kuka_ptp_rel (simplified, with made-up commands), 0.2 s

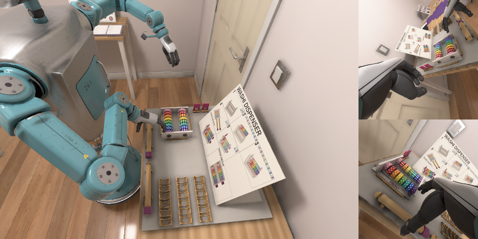R joints 62 32 -94 133 16 -95 92, 350 -72 98, 0 0 -100, 99 11 0, 96, tips 15 -12 123, 24 106 124, 6 106 126. L joints 67 84 -70 125 81 -42 -9, 430 293 215, 17 2 -99, -66 75 -9, 16, tips 16 -31 124, 23 -62 125, 6 -62 125. Torso joints 347. Base. Camera 470 -543 760, 1 63 -78, 100 2 4

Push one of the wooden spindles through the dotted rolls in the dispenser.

R: PTP_REL {A1 -0.89, A2 2.57, A3 -0.86, A4 1.15, A5 -1.64, A6 1.40, A7 -0.06}
R: GRIP(84.5)
R: SET_thumb({thumb_x 0.1, thumb_y 13.3, thumb_z 1.5})
R: SET_index({index_x -0.1, index_y -11.0, index_z 2.3})
R: SET_middle({middle_x 0.1, middle_y -7.9, middle_z -0.1})
L: PTP_REL {A1 0.01, A2 -0.01, A3 0.01, A4 0.06, A5 -0.07, A6 -0.03, A7 0.10}
